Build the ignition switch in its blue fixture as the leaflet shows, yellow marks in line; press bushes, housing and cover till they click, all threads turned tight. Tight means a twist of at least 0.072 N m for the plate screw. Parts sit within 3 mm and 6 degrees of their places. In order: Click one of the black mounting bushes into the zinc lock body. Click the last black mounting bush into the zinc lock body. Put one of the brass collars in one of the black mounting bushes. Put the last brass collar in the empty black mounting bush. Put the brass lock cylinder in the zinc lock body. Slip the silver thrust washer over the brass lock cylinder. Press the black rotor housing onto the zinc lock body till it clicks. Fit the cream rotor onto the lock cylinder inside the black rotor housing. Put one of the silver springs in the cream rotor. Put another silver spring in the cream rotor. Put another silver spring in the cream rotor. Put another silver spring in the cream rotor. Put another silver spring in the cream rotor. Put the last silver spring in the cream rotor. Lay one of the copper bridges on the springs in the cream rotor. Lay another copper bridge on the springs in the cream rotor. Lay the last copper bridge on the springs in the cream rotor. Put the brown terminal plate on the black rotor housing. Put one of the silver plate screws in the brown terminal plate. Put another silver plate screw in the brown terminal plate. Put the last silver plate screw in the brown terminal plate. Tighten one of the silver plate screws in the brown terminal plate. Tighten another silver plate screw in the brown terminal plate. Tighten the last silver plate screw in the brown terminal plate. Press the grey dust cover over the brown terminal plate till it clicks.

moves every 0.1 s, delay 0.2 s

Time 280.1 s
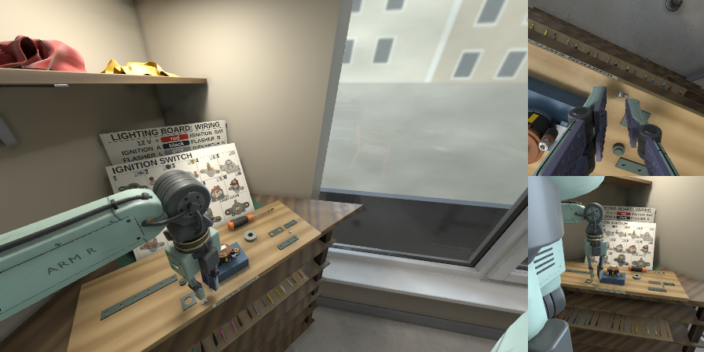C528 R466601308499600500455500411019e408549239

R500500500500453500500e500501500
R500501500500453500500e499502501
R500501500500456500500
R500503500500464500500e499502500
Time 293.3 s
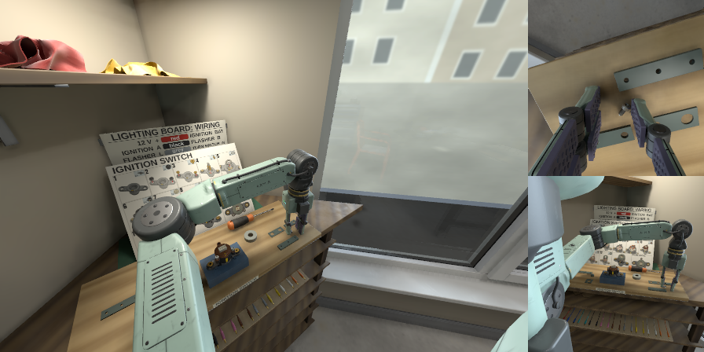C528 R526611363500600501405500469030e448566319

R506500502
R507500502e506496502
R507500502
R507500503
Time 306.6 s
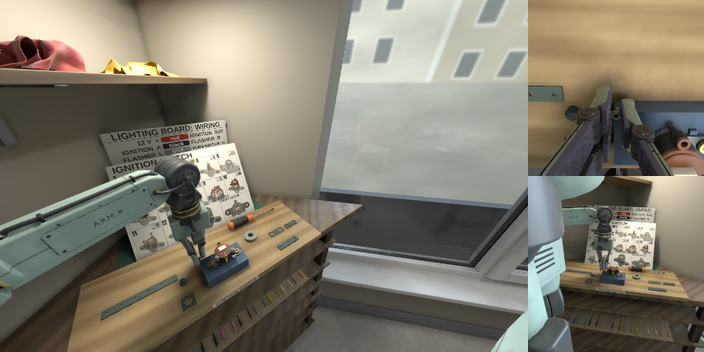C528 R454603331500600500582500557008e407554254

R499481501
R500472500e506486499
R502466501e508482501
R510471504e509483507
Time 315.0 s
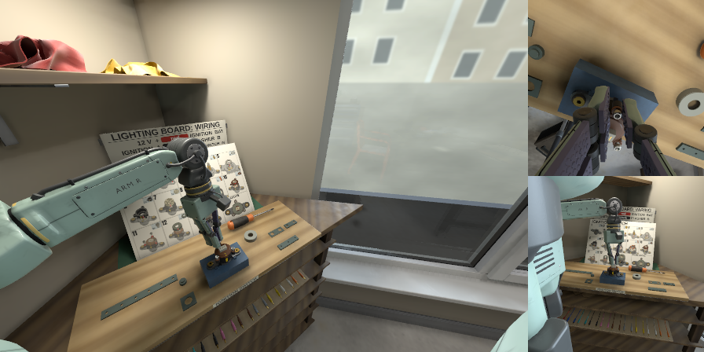C528 R465594337515599492544500590011e411549265

R505501504500563500500e509504527
R506500502500564500500e511493520
R505500501500555500504e510489513
R501500500500514500500e505488500
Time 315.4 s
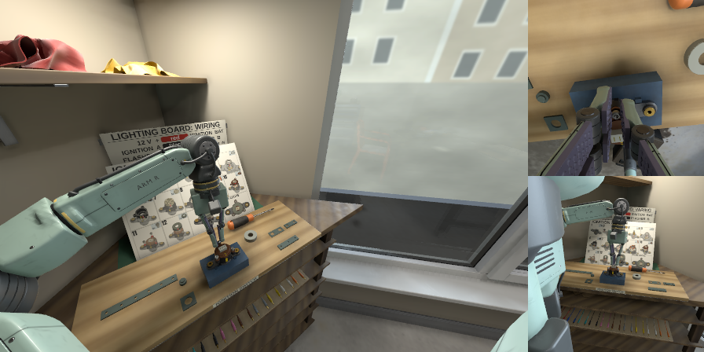C528 R467594338506599484594500535008e412555275

R497500499500469500500
R495500498500442500500e497483474
R495500498500436500500e493492473
R496500497500437500500e489503475
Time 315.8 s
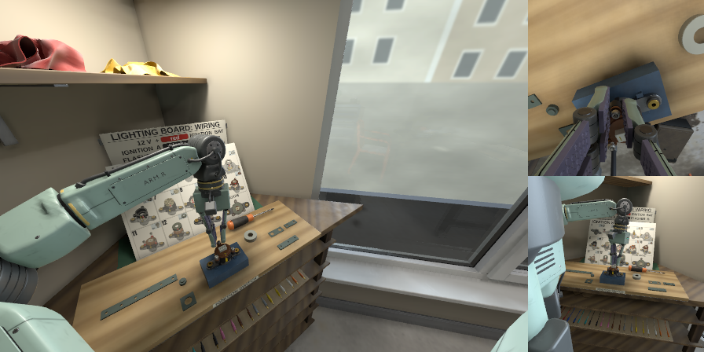C528 R467594338505599484595500532013e414550275

R497500497500445499495e488510479
R499500499500487499500
R502500502500532500500
R504500504500558500500e505519533
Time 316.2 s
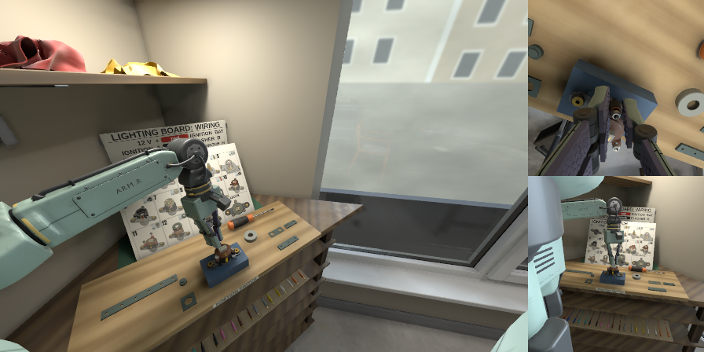C528 R465595337516598492543500590011e411550265

R504500503500563500500e509504527
R505500502500563500500e511496522
R505500501500555501504e511487514
R502500500500513501500e506485499
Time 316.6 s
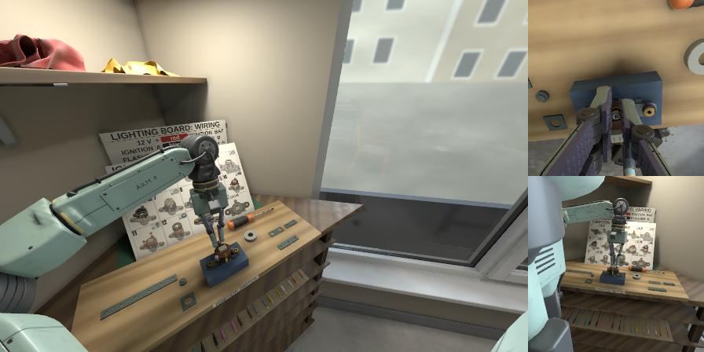C528 R467595338506598484594499534009e412555274

R497500499500468500500e500482483
R494500498500443499500
R495500498500438500500e492496475
R496500497500437500500e489506476
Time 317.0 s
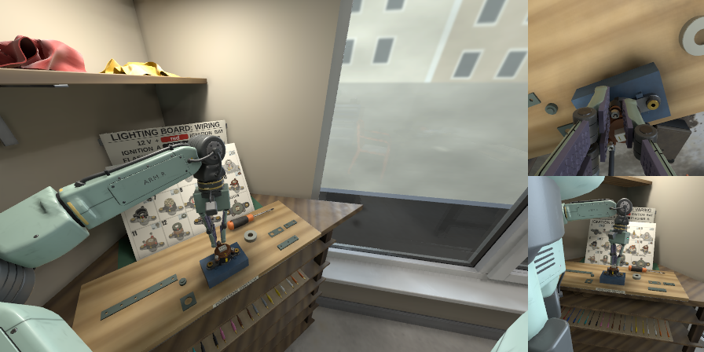C528 R467595338505598484595500532013e415550275

R497500497500447500495e490507479
R499500499500486500500
R502500502500531500500
R504500504500558500500e504520533
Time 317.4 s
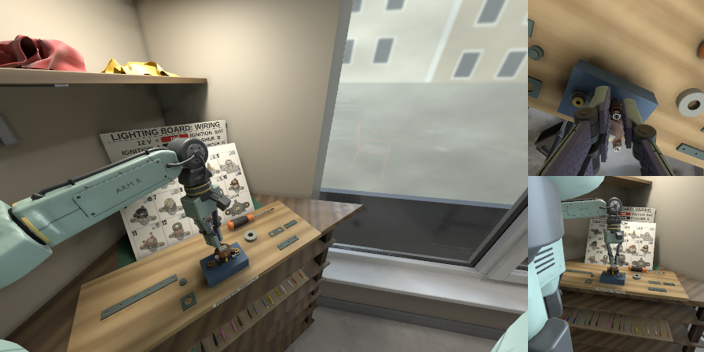C528 R465595337515599492544500590009e411549265

R504500504500563500500e508508528
R506500502500564500500e510499523
R505500501500555500504e511488513
R502500500500514500500e507481497
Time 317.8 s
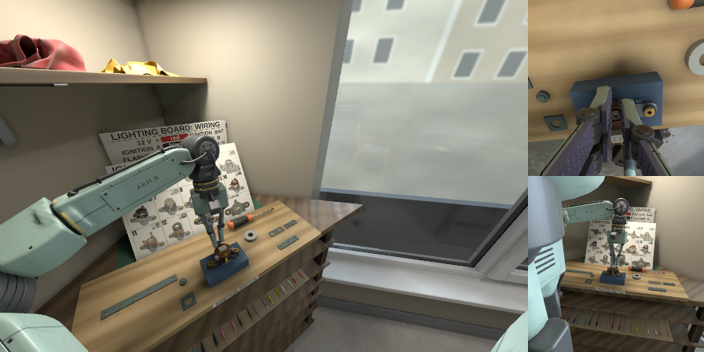C528 R467595338506599484594500535009e412555274

R497500499500468500500
R494499498500442500500
R495500498500438499500e492495475
R496500497500441500500e490503477
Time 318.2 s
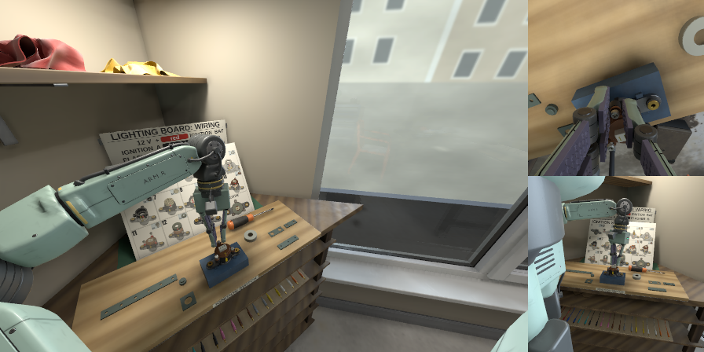C528 R467594338505599484594500533013e415549275

R497500496500447500500e490506479
R498500497500466500500
R500500499500486499500
hold
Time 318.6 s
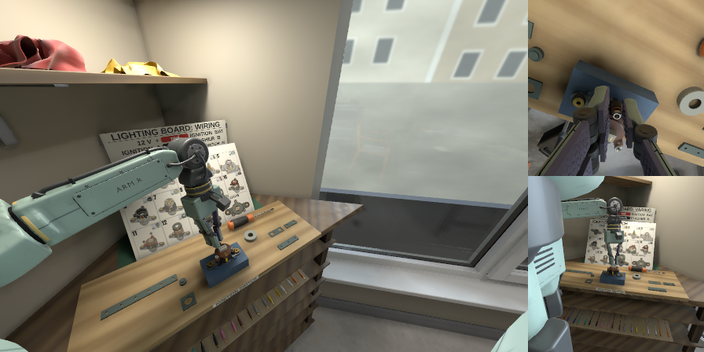C528 R465595337515599492543500590013e412549265

hold
R501500502500522500495
R503500504500544500500
R504501505500557500500e505518533
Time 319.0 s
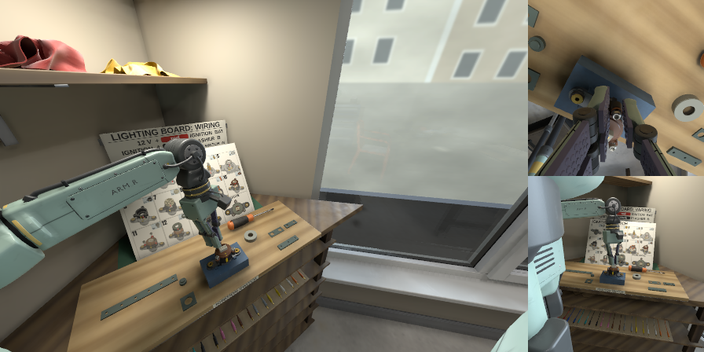C528 R465595337516598493540500591013e411549263

R505501503500562501500e508510530
R505500502500563501500e510499523
R505500501500554500504e509493514
R501500500500514500500e505488499
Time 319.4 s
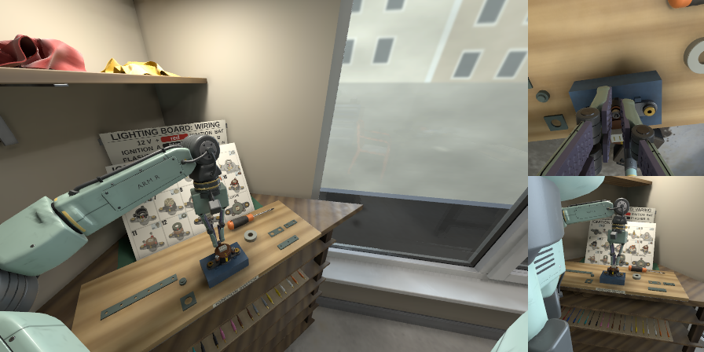C528 R467594338506599484594500534008e412555275

R497500499500469500500
R494500499500443500500e496482473
R495500498500438500500e493489472
R496500496500437500500e489502474
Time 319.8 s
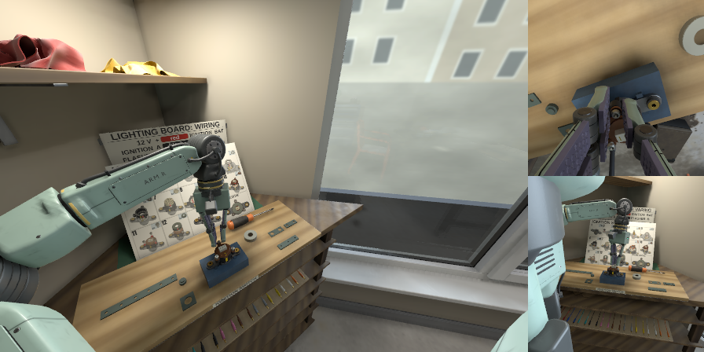C528 R467594338505598483595500532013e415551275

R498500496501446499495e488511479
R499500499500486500500
R502500503500531500500
R504500505500557500500e505519533
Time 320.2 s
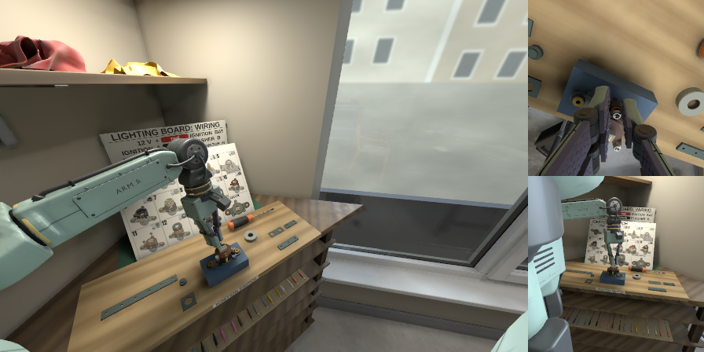C528 R465595337516598493544500590010e411550265

R505500504500564500500e509506528
R505500502500564500500e511497522
R505500501500555500504e511487513
R501500500500513500500e506484498
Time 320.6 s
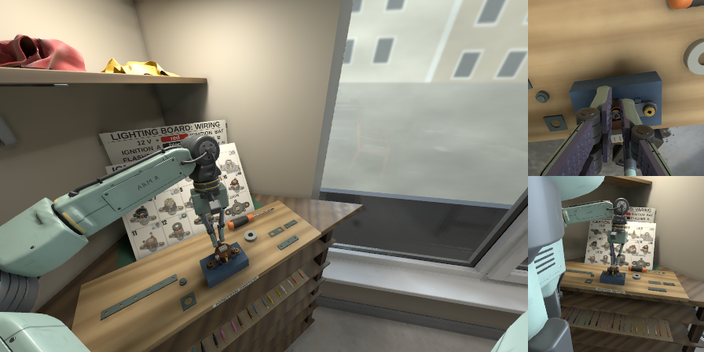C528 R467594338506599484594500534008e412555275

R497500499500468500500
R495500498500443500500e497483474
R495500498500437500500e493492474
R496500497500437500500e490502475
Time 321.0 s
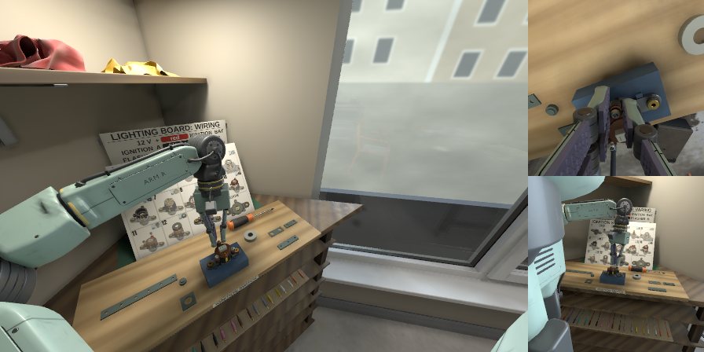C528 R467594338505599484595500532012e415550275

R497500497500446499495e489509479
R499500499500487500500
R502500502500531500500
R504500504500557500500
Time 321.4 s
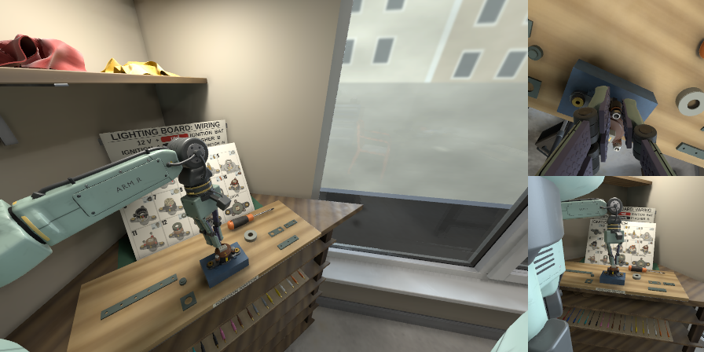C528 R465594337515599492548500588009e411550266

R505500504500563500500e508508529
R505500502500563500500e510498522
R505500501500555500504e511486513
R501500500500514500500e506482497
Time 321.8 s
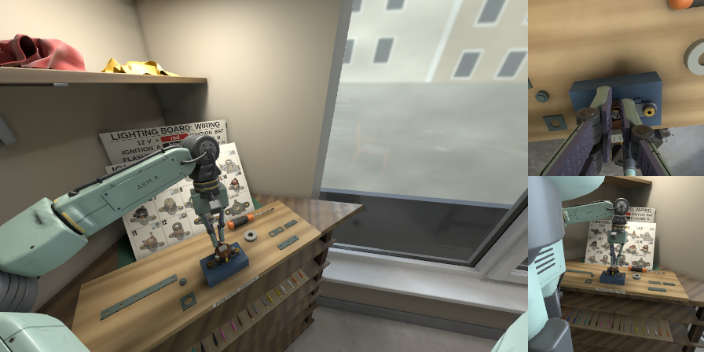C528 R467594338506599484594500535008e412555275

R497500499500468500500
R495500498500443500500
R495500498500439500500e493494475
R496500497500438500500e490504476
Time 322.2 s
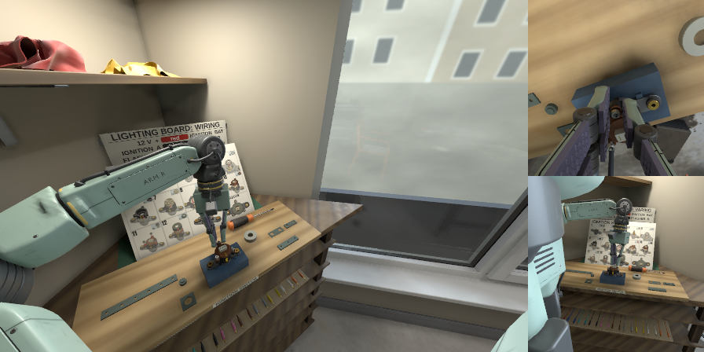C528 R467595338506599484594500533013e415549275

R497499496500445499495e488512480
R499500499500487499500e493517501
R502500503500532500500
R504501504500558500500e505518533
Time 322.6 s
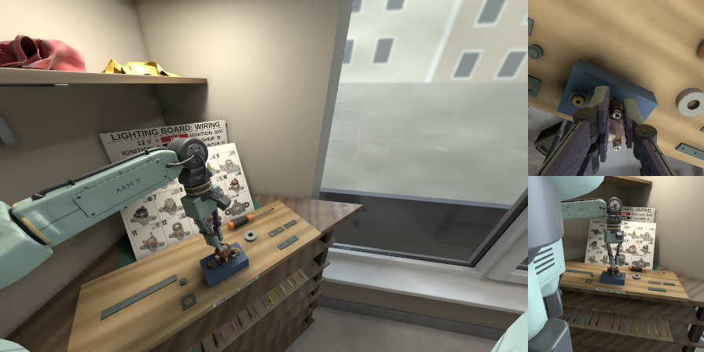C528 R465594337516598492544500590011e411550265

R505501503500563500500e510503527
R506501502500564500500e512493521
R505500501500556501504e511489514
R502501500500515500500e505488500
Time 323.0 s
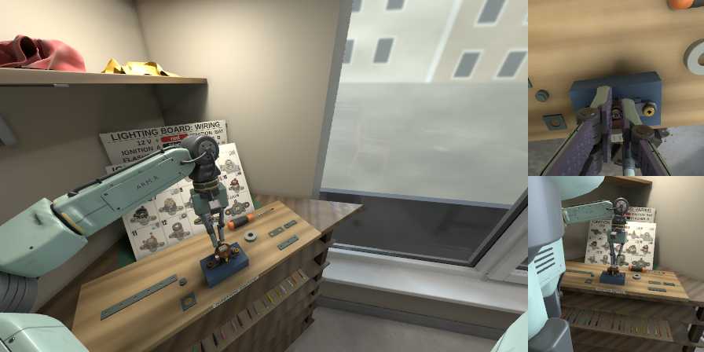C528 R467594338507598484594500535008e412555275

R497501499500470500500
R494500498500443500500e496483474
R495499498500438500500e493492474
R496499497500437500500e490502475
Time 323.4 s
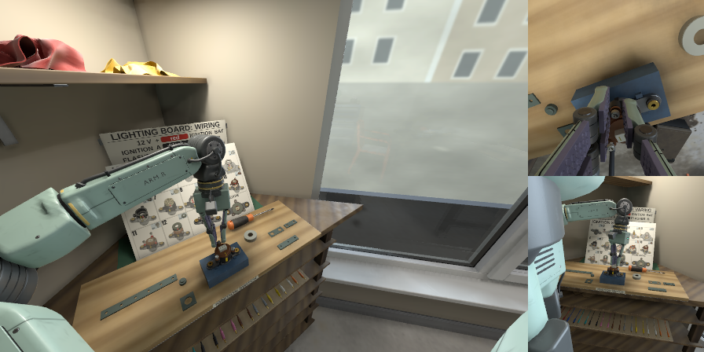C528 R467595338505598484595500532012e414550275

R497500497500446499496e489510479
R499500499500487500500
R502500502500532500500
R504500504500558500497
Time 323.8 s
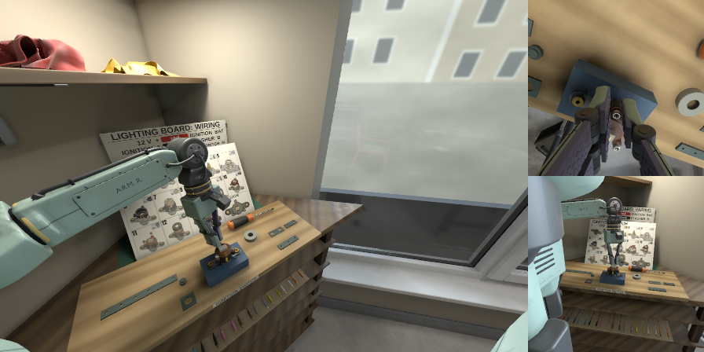C528 R465594337516598492544500590009e411549265

R505501504500563500500e509505528
R506500502500563500500e511495521
R505500501500556501504e511486513
R501500500500513500500e505485498
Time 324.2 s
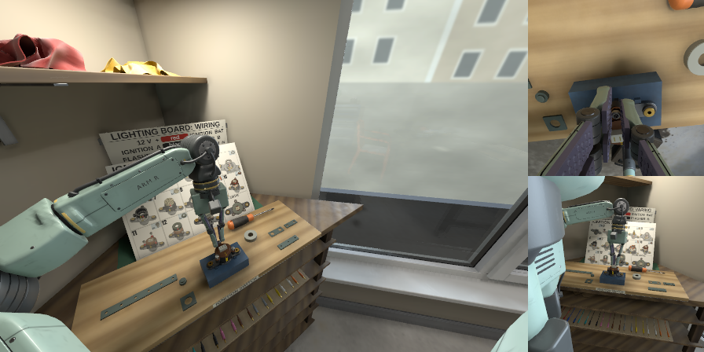C528 R467594338506599484594500534008e412556275

R497500499500468500500
R495500498500443500500e497482473
R495500498500438500500e493493474
R496500497500437500500e489503475
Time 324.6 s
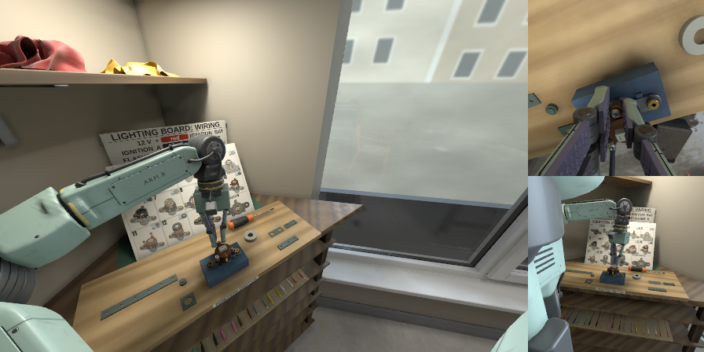C528 R467595338505598484595500532012e415550275

R497500497501445499496e489509479
R499500499500487500500
R502500502500532500500
R504500504500557500497e504520533
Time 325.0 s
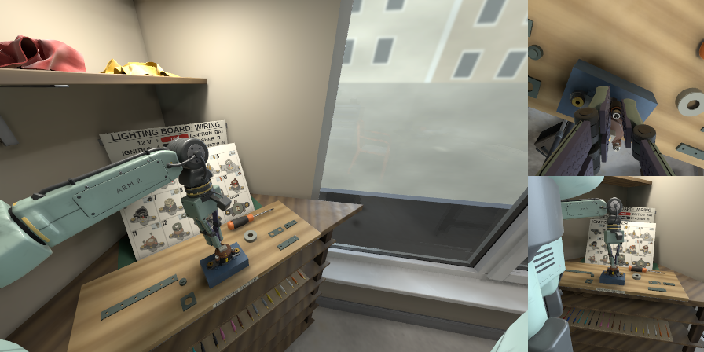C528 R465595337515599493544500590009e411549265

R505500504500563500500e508509529
R505500502500564500500e511499524
R505500501500555500504e511488514
R501500500500514500500e507481498
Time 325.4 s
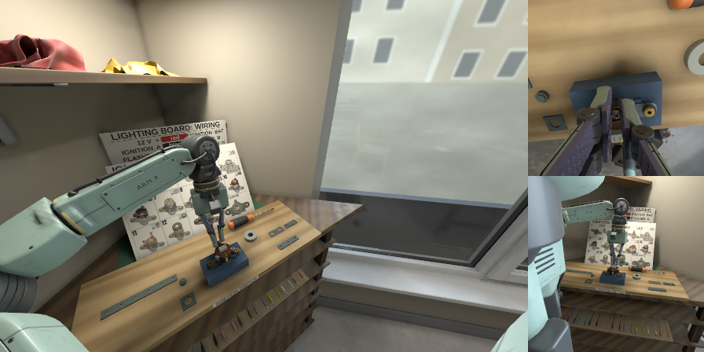C528 R467594338506599484594500535008e412555274

R497500499500468500500
R495500498500443500500
R495500498500438500500e493494475
R496499497500441500500e490503477
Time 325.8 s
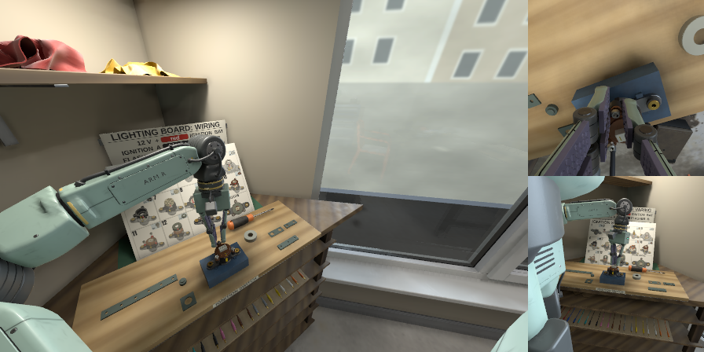C528 R467595338505599484594500533012e415549275

R497499497500446499500e490506478
R498500498500466499500
R499500499500487500500
hold
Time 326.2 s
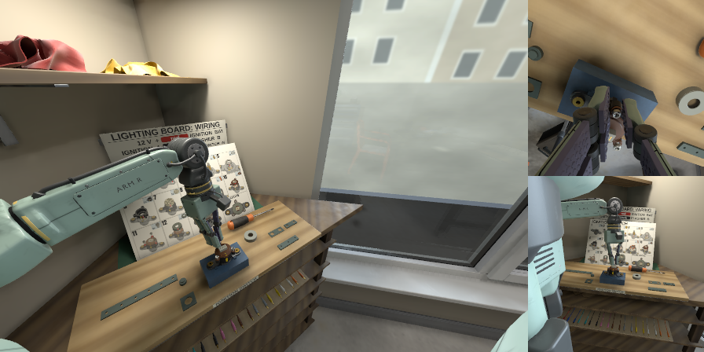C528 R465594337516598492543500590012e412549265

hold
R502500502500522500496
R503500503500544500500
R504501504500558500500e503520532
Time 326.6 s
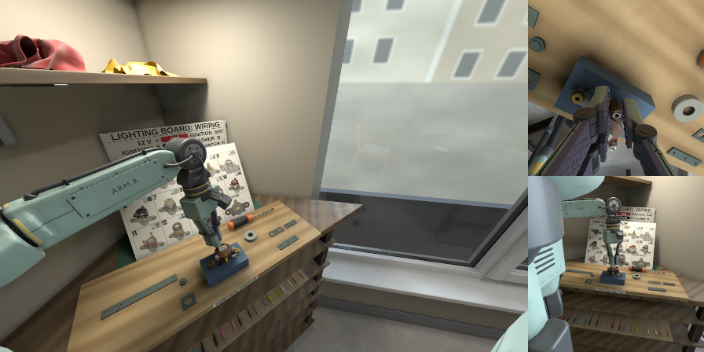C528 R465594337516599493540500591012e411548263

R504501503500560500497e507512529
R505501502500563500500e510501524
R505501502500555500504e510492515
R501501501500514500500e505487500
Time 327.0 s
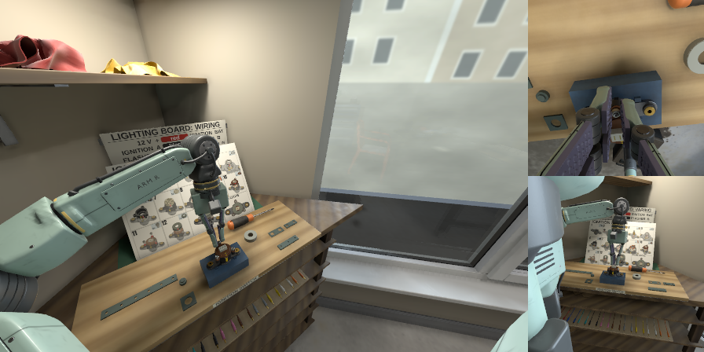C528 R467594338506599484594500535009e412555275

R497501499500468500500
R494500498500443500500e497481473
R495499497500437500500e494489472
R496499497500436500500e490502475
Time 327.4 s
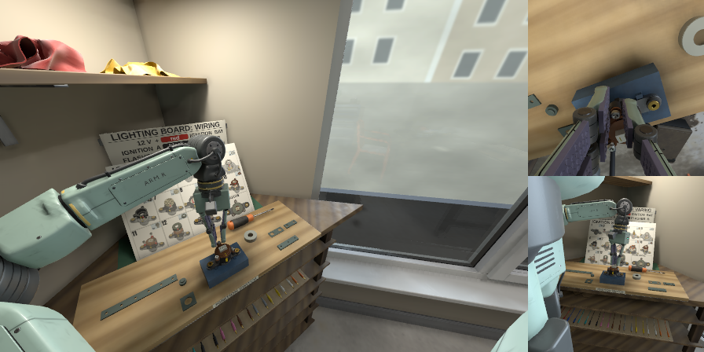C528 R467595338506598484595500532013e414551275

R497500497500445499495e488511480
R499500499500487500500
R502500502500531500500
R505500504500558500500
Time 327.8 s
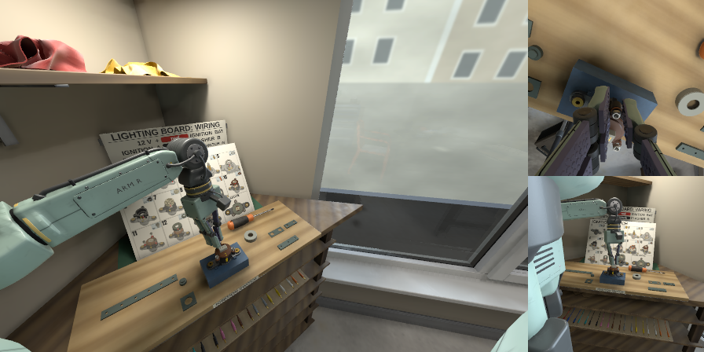C528 R465595337516598492544500590011e411550265

R505501504500562500500e509506528
R505500502500564500500e511496521
R505500501500556500504e511486512
R501500500500514500500e506484498
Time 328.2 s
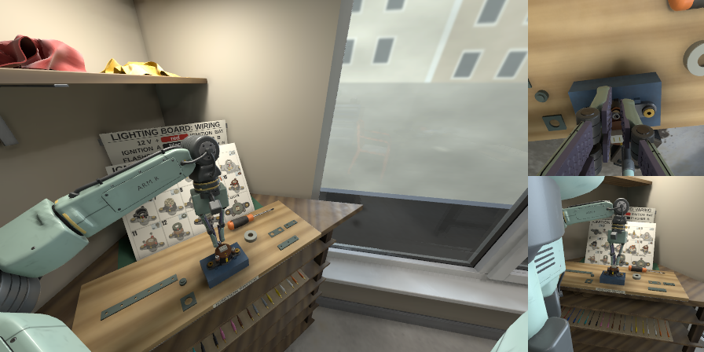C528 R467595338506599484594500535008e412556275

R497500499500468500500
R495500498500442500500e497483474
R495500498500438500500e493493474
R496500496500438500500e490502475
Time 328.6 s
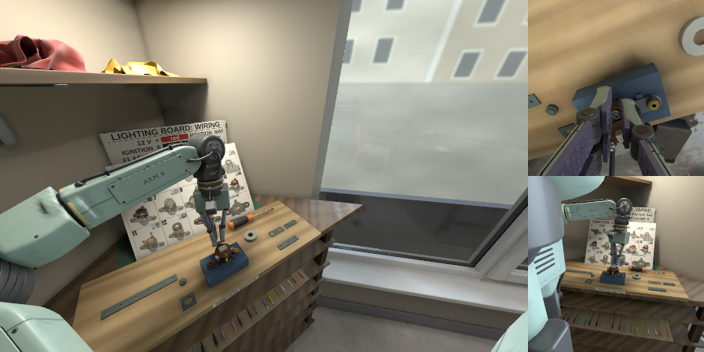C528 R467594338506599484595500533008e415550275

R497500496500445500500e489509479
R499500499500486500495
R502500503500532500500
R504500505500557500500e504519533
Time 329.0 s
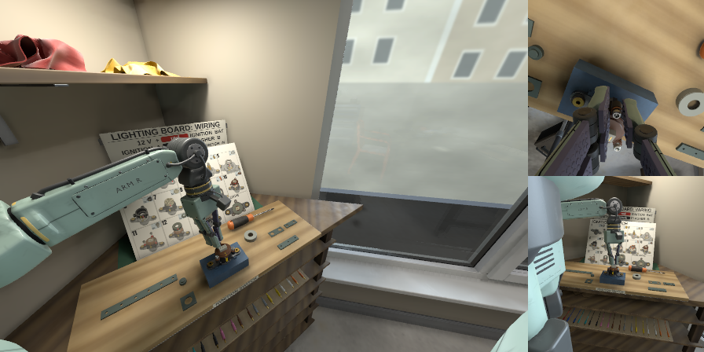C528 R465594337515599492544500590013e411549265

R505501504500563500500e508507529
R506500502500563500500e510499523
R505500501500555500504e511488513
R501501500500514500500e507482497
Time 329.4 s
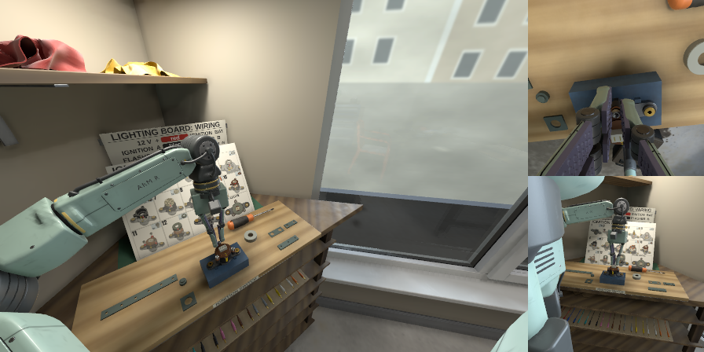C528 R467595338506599484594500535009e412555275

R497500499500468500500
R495499498500443500500
R495500498500436500500e492494474
R496500497500438500500e489504476
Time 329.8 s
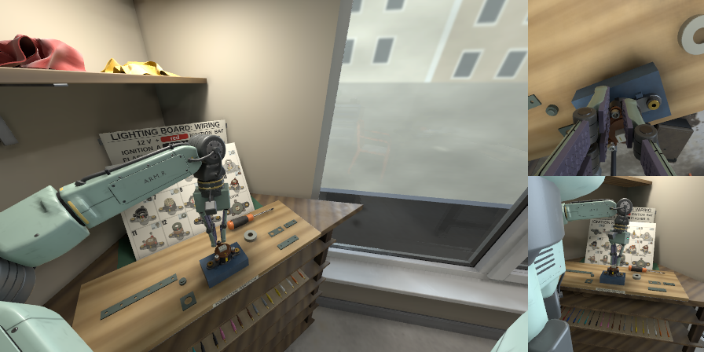C528 R467594338505598484595500532013e415549275

R497500497500445500495e490505478
R499500499500487500500
R502500502500532500500
R504500504500558499500e503521533
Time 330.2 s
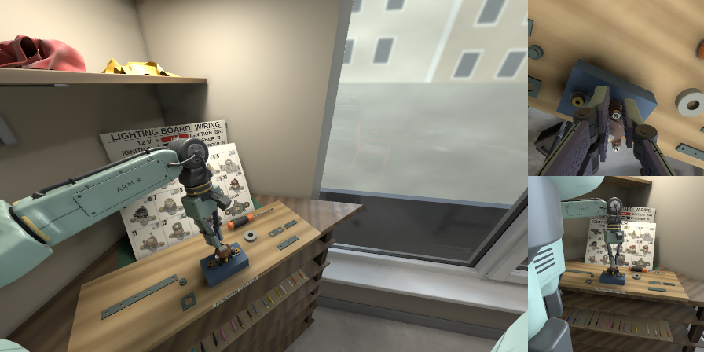C528 R465595337515599492544500590011e412549265

R505501504500563500500e507513531
R505500502500563500500e510500523
R505500501500554500504e510493515
R501500500500515500500e505487499
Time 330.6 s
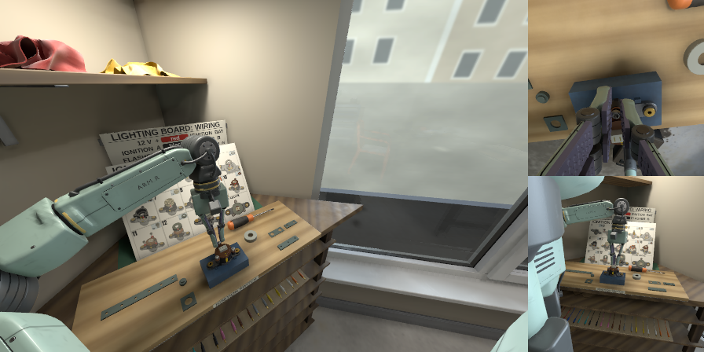C528 R467595338506599484594500535008e412555275

R497500499500469500500
R495500498500443500500e497482474
R495500498500437500500e494490473
R496500497500437500500e491498473
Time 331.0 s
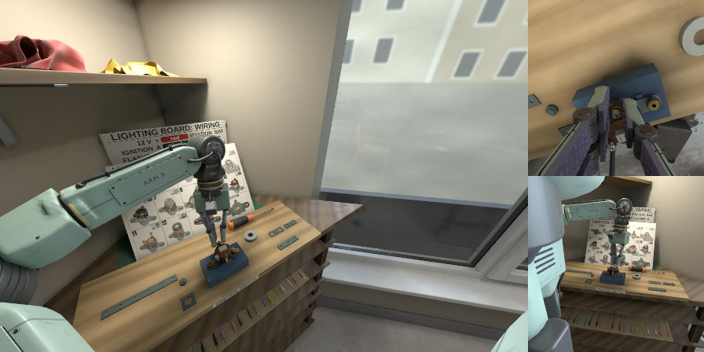C528 R467595338506599484595500532013e414551275

R497499496500446499495e489509480
R499500499500486500500e493516500
R502500503500532500500
R504500504500558500500e505520534
